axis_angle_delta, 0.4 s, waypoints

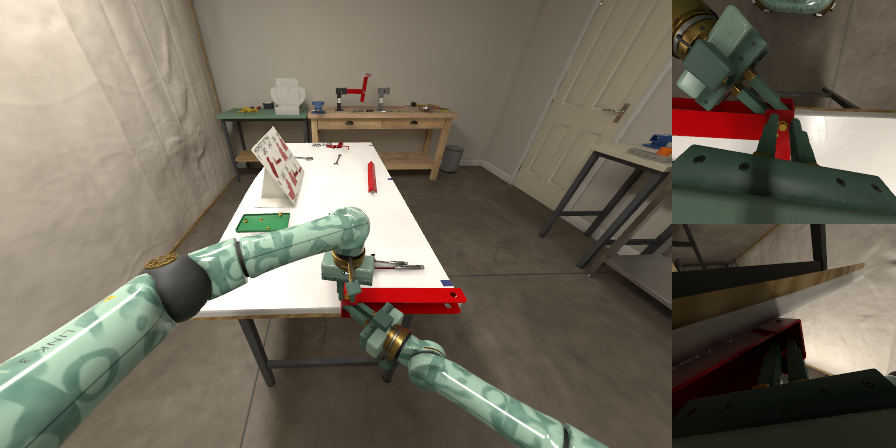R 528 -34 37, 68 73 1, -73 68 -1, 10. L 528 -26 71, 1 -1 -100, 16 99 0, 17. Base. Head 0 35. Camera 178 0 531, 82 0 -57, 0 -100 0

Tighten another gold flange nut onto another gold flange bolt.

right position: 0.0 0.0 -0.1; rotation: -0.92 0.06 -0.39 0.1; gripper: 0.0
left position: 0.1 -0.3 0.0; rotation: 0.00 0.01 1.00 33.9; gripper: 0.1
base: 0.0 0.0 0.0
